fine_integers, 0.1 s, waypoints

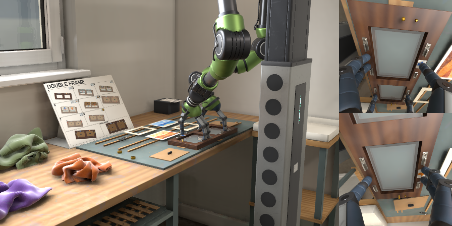R 245 -75 48, 1 -22 -98, 100 1 1, 107, tips 0 -62 145, 12 63 146, -12 62 146. L 245 95 47, 0 -20 -98, 100 0 0, 106, tips 0 62 145, 12 -61 146, -12 -62 146. Base. Camera -673 1575 508, 57 -80 -21, -82 -58 0
24450,-7473,4778,20952,21094,-2251,10722,0,-6158,14529,1152,6301,14646,-1152,6247,14648,24525,9493,4740,21175,21194,-2165,10609,0,6166,14542,1152,-6142,14626,-1151,-6164,14645,0,0,0

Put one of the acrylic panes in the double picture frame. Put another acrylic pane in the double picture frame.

24429,-7521,4783,21008,20970,-2373,11366,0,-6539,14524,1151,6700,14639,-1151,6323,14636,24481,9568,4645,21119,21143,-2223,11356,0,6548,14537,1151,-6622,14612,-1152,-6391,14640,29,-7,2
